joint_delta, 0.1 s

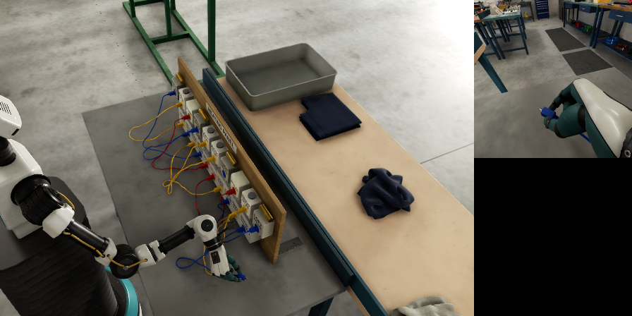R joints 24 34 72 -21 -93 137, 448 -645 82, 43 -48 -77, -74 -67 0, 3, tips 16 35 124, 15 61 125, 7 44 63, -10 42 57, -22 41 51. Torso joints 369. Base. Camera -116 -1177 1506, 48 49 -72, 74 -67 4

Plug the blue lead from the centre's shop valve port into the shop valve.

R444561639578465444497t502516494i503484494m500500500r500502499l500501500 B500500500
